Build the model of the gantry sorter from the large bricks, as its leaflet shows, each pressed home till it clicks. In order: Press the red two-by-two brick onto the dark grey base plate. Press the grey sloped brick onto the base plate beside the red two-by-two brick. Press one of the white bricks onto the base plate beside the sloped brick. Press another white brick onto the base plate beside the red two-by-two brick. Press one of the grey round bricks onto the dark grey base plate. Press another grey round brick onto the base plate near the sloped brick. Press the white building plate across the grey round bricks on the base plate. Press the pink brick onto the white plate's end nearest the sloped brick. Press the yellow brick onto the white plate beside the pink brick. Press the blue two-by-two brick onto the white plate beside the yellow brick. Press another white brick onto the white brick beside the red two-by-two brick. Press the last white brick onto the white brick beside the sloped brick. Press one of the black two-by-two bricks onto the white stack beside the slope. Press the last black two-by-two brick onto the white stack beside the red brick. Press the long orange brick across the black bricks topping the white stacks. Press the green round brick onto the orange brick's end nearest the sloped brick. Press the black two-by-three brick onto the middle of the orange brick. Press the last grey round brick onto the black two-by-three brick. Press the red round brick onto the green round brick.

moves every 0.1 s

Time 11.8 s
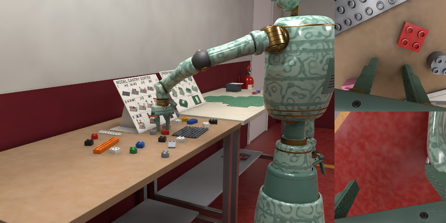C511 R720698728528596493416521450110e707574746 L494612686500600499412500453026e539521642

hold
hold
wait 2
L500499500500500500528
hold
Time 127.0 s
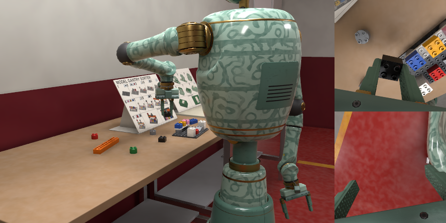C511 R650698618524596484404521481110e645574639 L500589671500600500599501516030e459513615

L549499524501517499500
L549500523501517500500
L548500523501518500500
L548499524500518500500
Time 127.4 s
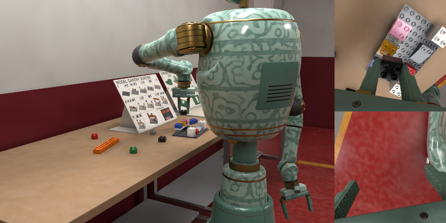C511 R650698618524596484404521481110e645574639 L524589682500600500599500486030e473515630

L548499524500518500500
L547501523501517499500
L543504521501516499500
L530510515501512500500
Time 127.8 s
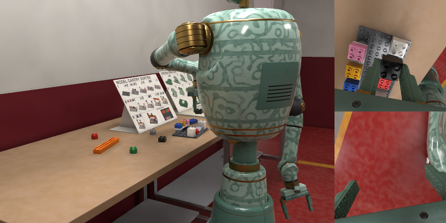C511 R650698618524596484404521481110e645574639 L543590691500600499593499462030e493519640

L517515509501507500500
L507511504501503500500
L501504501501501500500
hold
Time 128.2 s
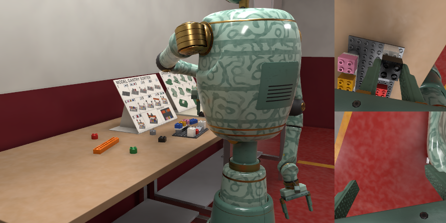C511 R650698618524596484404521481110e645574639 L546594693500600500591500458030e499522641

hold
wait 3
L499500499
hold
hold
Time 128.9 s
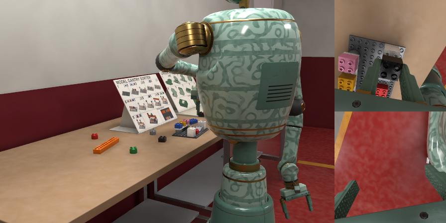C511 R650698618524596484404521481110e645574639 L546594693500600500591500458030e498522641

hold
L500507500
L500514500
L500513500
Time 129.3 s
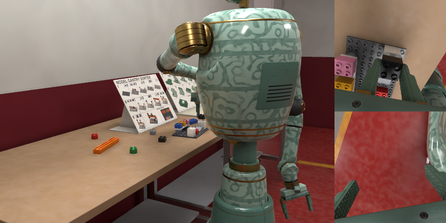C511 R650698618524596484404521481110e645574639 L546597693500600499591500458030e499524640

L500508500
L500506499
L500505500
L500505500e502499501
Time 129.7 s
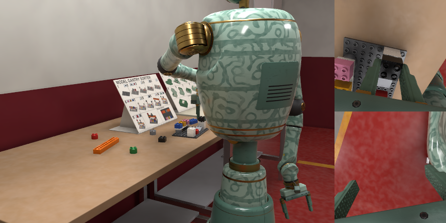C511 R650698618524596484404521481110e645574639 L546600693500600500591500458030e500526640

L500507500
L500509500
L500509500
hold
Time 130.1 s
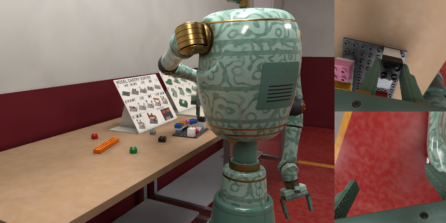C511 R650698617524596484404521481110e645574639 L546601693500600500591500458030e501525640

hold
L500505500
L500501500
hold
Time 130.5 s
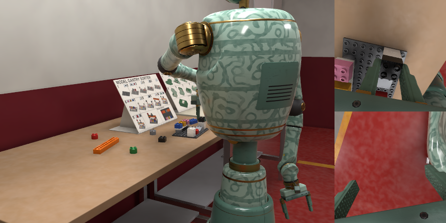C511 R650698618524596484404521481110e645574639 L546601693500600500591500458030e501525640

hold
hold
L500501499500500500510
hold
L500500500
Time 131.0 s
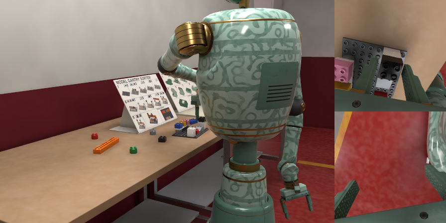C511 R650698618524596484404521481110e645574639 L546601693500600500591500458040e501525640

hold
hold
hold
L497485497500500500505
L492473492500499500500
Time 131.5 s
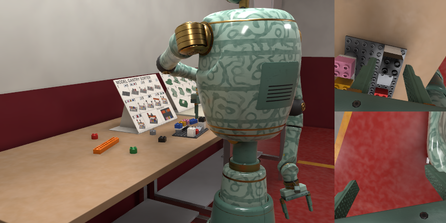C511 R650698618524596484404521481110e645574639 L545597692500600500591500458045e499524640

L480477479500498500500
L469488467499497500500
L462495461499496500500
L461499459499496500500
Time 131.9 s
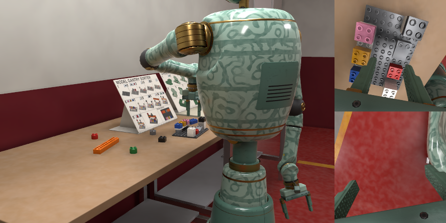C511 R650698618524596484404521481110e645574639 L532592679500600501593501462045e481519634

L462500459499496500500
L463500459499497500500
L462500459499497500500
L461501459499496500500
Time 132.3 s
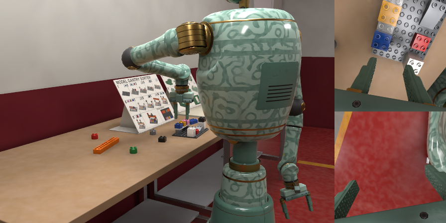C511 R650698618524596484404521481110e645574639 L515592662500600501594501467045e463518619

L462503459499496500500
L463505459499496500500
L464509461499497500500
L467513465499497500500
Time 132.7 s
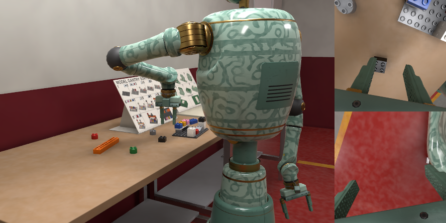C511 R650698618524596484404521481110e645574639 L499595645500600500596500472045e451517600

L477518474499497500500
L486520484500498500500
L493513493
hold
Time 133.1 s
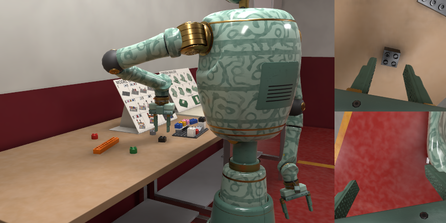C511 R650698618524596484404521481110e645574639 L494602639500600500597500474045e448520590

L500500500
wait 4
L501499500
hold
hold
hold
L500513500
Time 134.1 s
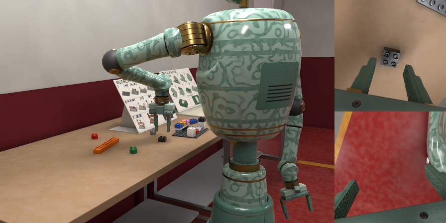C511 R650698618524596484404521481110e645574639 L494602640500600500597500474045e448520590

L501525500
L501525499
L500517499e503507503
L500509500
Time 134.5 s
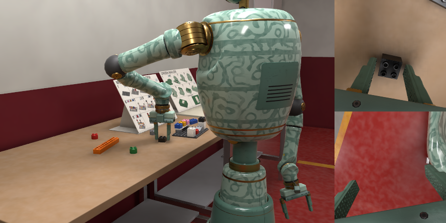C511 R650698618524596484404521481110e645574639 L494612639500600500597500474045e450524591

hold
hold
L500500499500500500473
hold
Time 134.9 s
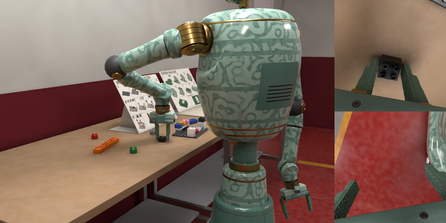C511 R650698618524596484404521481110e645574640 L494612639500600500597500474031e450525592

hold
hold
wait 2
L507487504500501500500
L516475508500502500500
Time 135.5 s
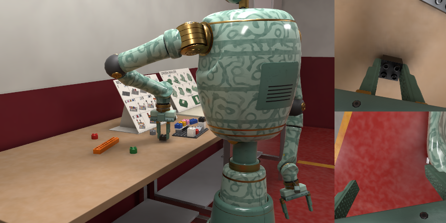C511 R650698618524596484404521481110e645574640 L496608640500600500596500473030e450524592

L528473515500504500500
L539477520499506500500
L544478522499507500500
L545479522500506500500
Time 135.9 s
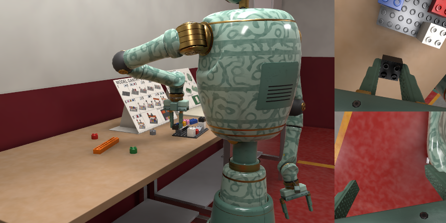C511 R650698618524596484404521481110e645574640 L513598649500600500594500465030e455521607

L543480522501506500500
L540482520500506500500
L531492515500504499500
L520502510500503499500
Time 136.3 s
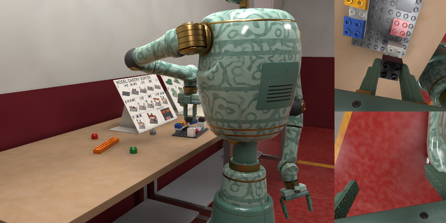C511 R650698618524596484404521481110e645574640 L527593655500600500591500459030e466519622

L509504504
hold
hold
L500500500
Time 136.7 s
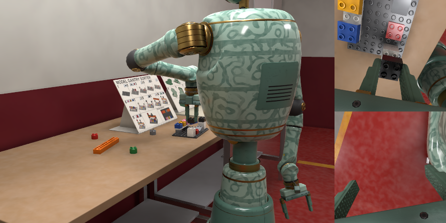C511 R650698618524596484404521481110e645574640 L529594657500600500591500458030e468520623

L500501500
L499507500500500501500
L499513500
L500513500
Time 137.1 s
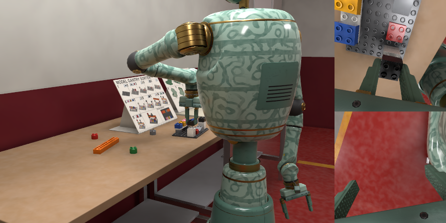C511 R650698618524596484404521481110e645574640 L529597657500600500591500458030e468522623

L500509500
L500506500
L500504500
L500505500
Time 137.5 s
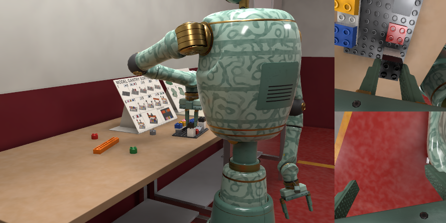C511 R650698618524596484404521481110e645574640 L529600657499600500591500458030e469524623

L500508500
L500510500
L500512499
L500511500
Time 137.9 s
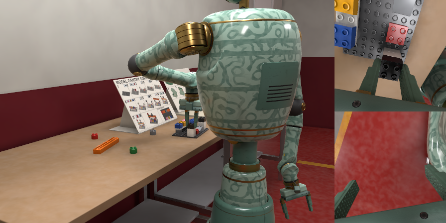C511 R650698617524596484404521481110e645574640 L529601657499600500591501458030e469525623

L500508499
L500504499
L500501499
L500500499
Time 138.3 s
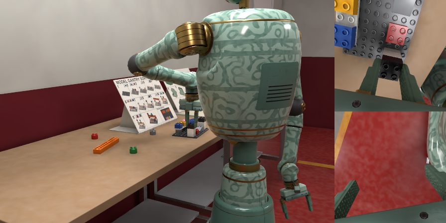C511 R650698618524596484404521481110e645574640 L529601657499600500591501458030e469525623

hold
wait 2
L500500500500500500510
hold
hold
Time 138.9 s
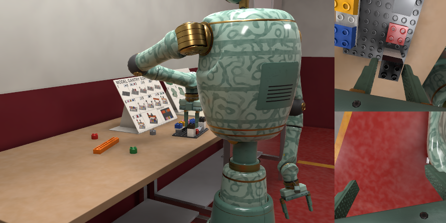C511 R650698618524596484404521481110e645574640 L529601657499600500591501458040e469525623

hold
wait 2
L499487499500498500505
L497475498500494500500
L488477496500486500500
